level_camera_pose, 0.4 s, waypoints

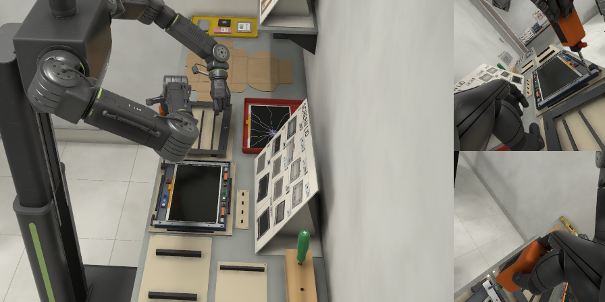R -168 1141 1540, -1 100 0, -26 0 97, 36, tips 19 21 104, 16 70 107, 3 69 107, -13 63 102, -24 68 92. L -14 1219 1670, -1 97 -26, -13 26 96, 17, tips 14 -19 90, 14 -61 92, 6 -36 63, -8 -34 55, -18 -33 50. Base. Camera 1340, 1 64 77, 100 -2 0
R458785635499600500474500597036t500500500i500500500m500500500r500500500l500500500 L496805667499597474487526596017t500500500i500500500m500500500r500500500l500500500 B500500500

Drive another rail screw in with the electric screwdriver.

R458784635499600501461499592020t503532486i500489499m500483496r503499500 L496805667499597474487526596018
